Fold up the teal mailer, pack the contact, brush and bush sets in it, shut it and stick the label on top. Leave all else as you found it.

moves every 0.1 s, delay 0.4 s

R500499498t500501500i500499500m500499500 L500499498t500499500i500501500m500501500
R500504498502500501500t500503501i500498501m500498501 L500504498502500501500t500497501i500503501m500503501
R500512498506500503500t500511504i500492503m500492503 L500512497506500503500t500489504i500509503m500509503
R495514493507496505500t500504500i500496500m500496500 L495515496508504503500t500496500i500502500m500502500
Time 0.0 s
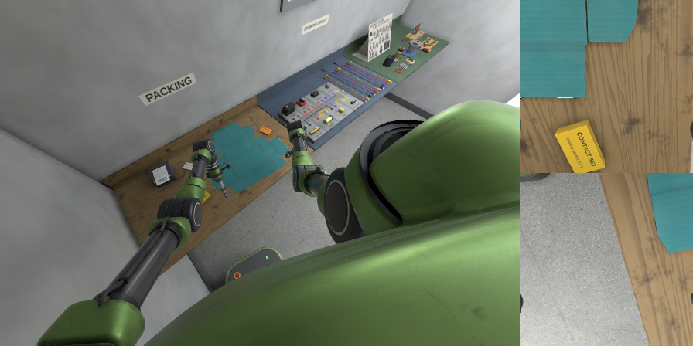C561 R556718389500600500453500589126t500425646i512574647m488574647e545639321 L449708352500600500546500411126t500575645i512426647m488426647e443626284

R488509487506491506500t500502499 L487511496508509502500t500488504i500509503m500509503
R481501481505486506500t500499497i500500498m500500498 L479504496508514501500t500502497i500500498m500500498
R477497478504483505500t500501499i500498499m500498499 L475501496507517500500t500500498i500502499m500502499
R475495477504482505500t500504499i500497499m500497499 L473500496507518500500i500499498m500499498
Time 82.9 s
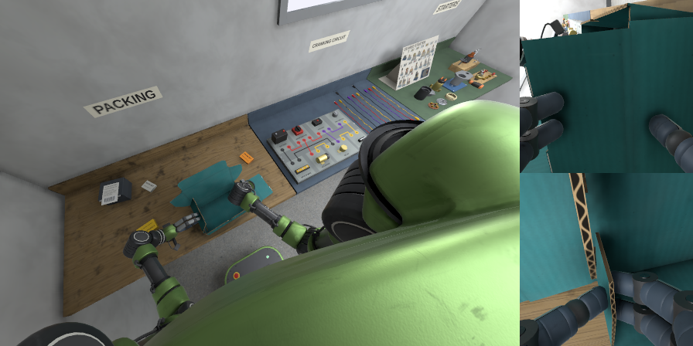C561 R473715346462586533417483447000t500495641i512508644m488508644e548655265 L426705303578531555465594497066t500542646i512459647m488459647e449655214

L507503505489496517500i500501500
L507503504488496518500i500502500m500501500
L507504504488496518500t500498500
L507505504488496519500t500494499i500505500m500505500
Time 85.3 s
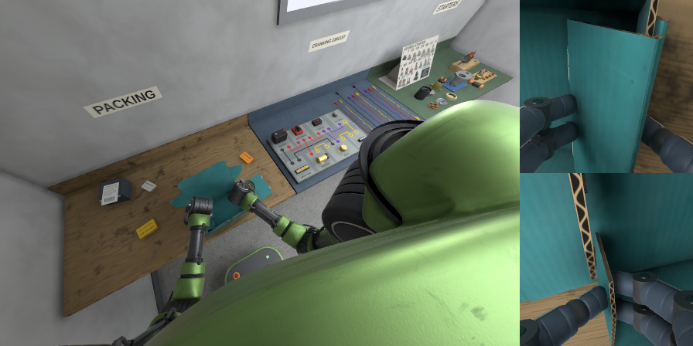C561 R473715346462586533417483447000t500494641i512508644m488508644e547655265 L430719308500598521415512448039t500527645i512470646m488473646e446656219

L494510495t500500499i500505500
L493510495t500500499i500504500m500502500
L493510495i500505500
hold
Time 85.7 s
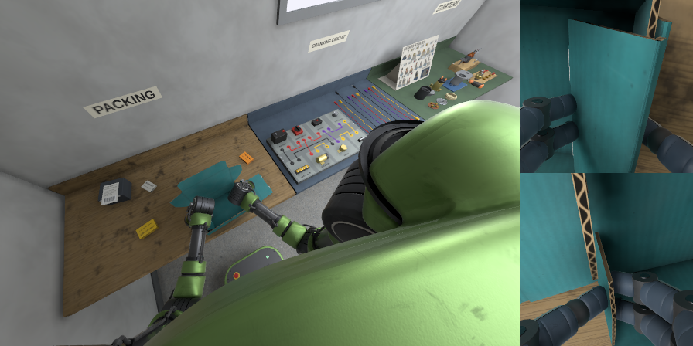C561 R473715346462586533417483447000t500494641i512508644m488508644e547655265 L429720307498598520415509448038t500526645i512470646m488472646e445656220

hold
hold
hold
hold
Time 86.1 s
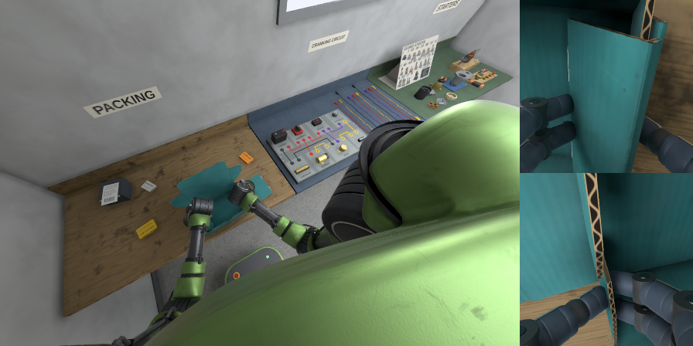C561 R473715346462586532417483446000t500495641i512508644m488509644e547655265 L428721307499598520415510448039t500525644i512468646m488470646e445656219

hold
hold
hold
hold
hold
hold
hold
hold
hold
hold
Ri500480489m500479488
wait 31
Rt500517491m500478487
hold
hold
hold
hold
hold
L497507496
L497508496
L497510496
L497511496
L497511496
hold
hold
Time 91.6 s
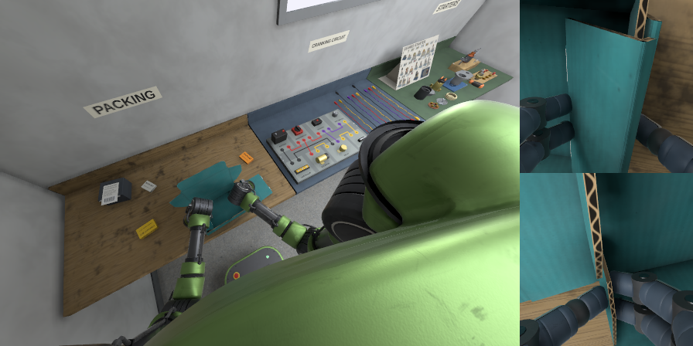C561 R473715346462586532417483446000t500494641i512508644m488508644e547655265 L428721307499598521415510448040t500525644i512467646m488469646e445656219

hold
L499504497499500499500
L501501498500501498500
L503497498501501496500
L504493499502501495500
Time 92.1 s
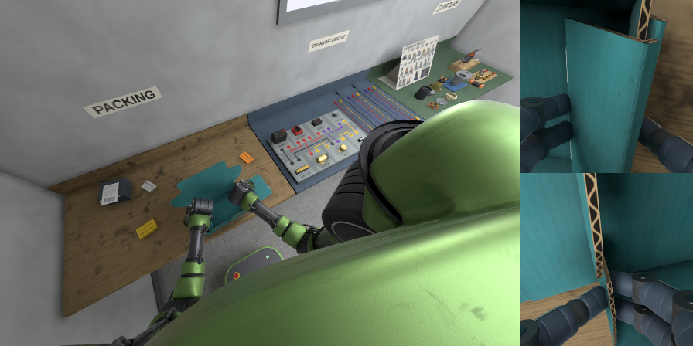C561 R473715346462586532417483446000t500494641i512508644m488508644e547655265 L427722307499598521415510448041t500525644i512466646m488469646e445656219

L505490499502501495500t500505502i500504501m500501501
L505489500502501496500t500498501i500504500m500503500
L503495500500500500500t500483495i500511497m500512497
L501502500497499505500t500470487i500520493m500521493
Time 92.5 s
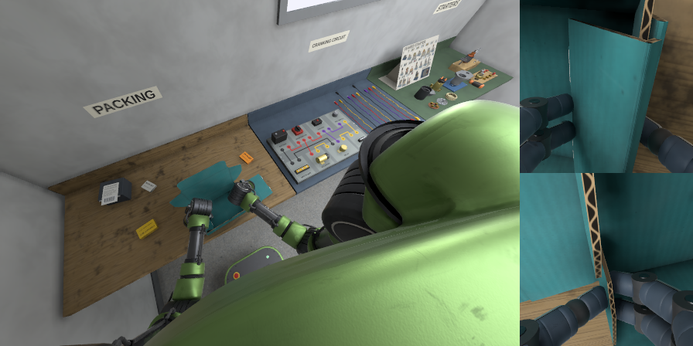C561 R473715346462586532417483447000t500494641i512508644m488508644e547655265 L429721307502598522415513448040t500526644i512468646m488470646e446656218

L500507500496499507500t500467484i500523492m500523492
L499508500496499506500t500472487i500522493m500523492
L499507499i500521494
L498506499
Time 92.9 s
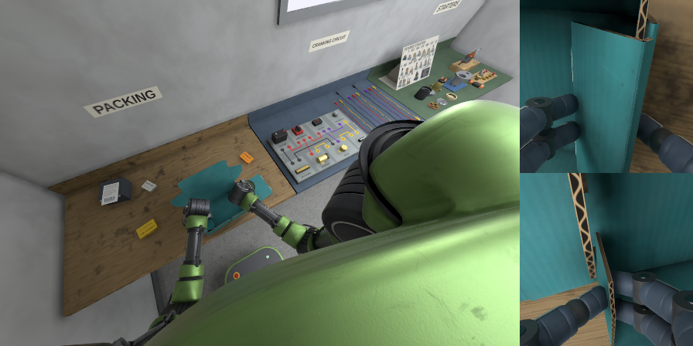C561 R473715346462587532417483447000t500494641i512508644m488508644e548655265 L430719307505597523416516449033t500524644i512473646m488475646e446656217

L498505498m500521493
L497505498
L496505497
L496506497
